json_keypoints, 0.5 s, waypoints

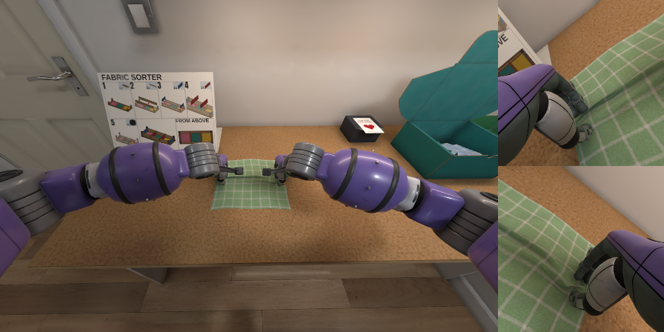R 554 -105 14, 1 1 -100, 100 1 1, 19, tips 16 33 122, 21 65 124, 4 68 124, -13 66 121. L 556 90 14, 1 0 -100, -100 -1 -1, 18, tips 16 -34 122, 21 -67 124, 4 -69 124, -13 -67 122. Base. Head 0 46. Camera 186 0 463, 70 0 -72, 0 -100 0
{"right": {"points": [552.2, -105.6, 133.5, 534.2, -105.2, 13.3, 573.0, -104.7, 13.8], "thumb": [15.7, 33.0, 122.2], "index": [21.0, 65.1, 124.2], "middle": [4.2, 68.3, 124.2], "ring": [-12.6, 65.8, 121.2]}, "left": {"points": [554.3, 90.2, 133.8, 536.8, 89.9, 13.6, 575.1, 90.2, 14.1], "thumb": [16.0, -34.4, 122.0], "index": [21.3, -66.7, 124.4], "middle": [3.9, -68.7, 124.4], "ring": [-12.5, -66.7, 121.8]}, "base": [0.0, 0.0, 0.000], "head": [0.000, 0.802]}

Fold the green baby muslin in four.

{"right": {"points": [551.2, -105.7, 131.6, 527.5, -105.3, 11.3, 577.2, -104.7, 11.8], "thumb": [14.7, 24.0, 123.9], "index": [21.0, 69.7, 124.9], "middle": [4.1, 69.3, 124.8], "ring": [-12.6, 69.9, 121.3]}, "left": {"points": [552.8, 89.7, 132.0, 529.1, 89.6, 11.7, 578.8, 90.0, 12.2], "thumb": [15.4, -24.4, 124.8], "index": [20.6, -68.8, 125.0], "middle": [3.8, -69.5, 125.1], "ring": [-12.5, -70.2, 121.8]}, "base": [-0.1, 0.1, 0.000], "head": [0.000, 0.804]}
